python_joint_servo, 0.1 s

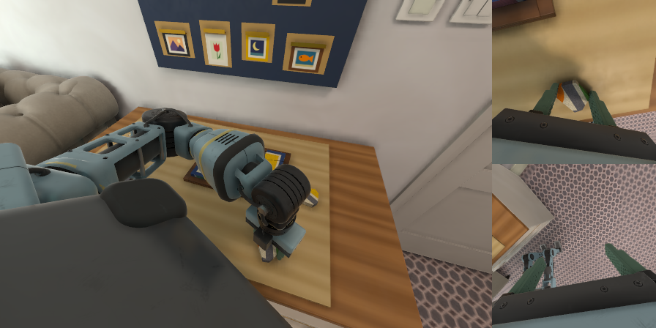R joints 39 122 11 108 126 -96 21, 376 -446 333, 0 0 -100, 0 -100 0, 110. L joints 101 39 -83 132 -107 96 91, 362 133 27, 1 0 -100, 0 -100 0, 55. Torso joints 335. Base. Head 43 46. Camera 197 55 477, 51 48 -71, 68 -73 0
right.servo_j([0.676, 2.123, 0.200, 1.878, 2.196, -1.683, 0.367])
right.gripper.move(0.110)
left.servo_j([1.768, 0.687, -1.450, 2.303, -1.860, 1.670, 1.587])
left.gripper.move(0.055)
torso.move(0.335)
base.move(0.000, 0.000, 0.000)
head.move(0.749, 0.796)

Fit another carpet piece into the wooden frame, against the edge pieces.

left.servo_j([1.798, 0.697, -1.419, 2.318, -1.809, 1.692, 1.563])
left.gripper.move(0.053)
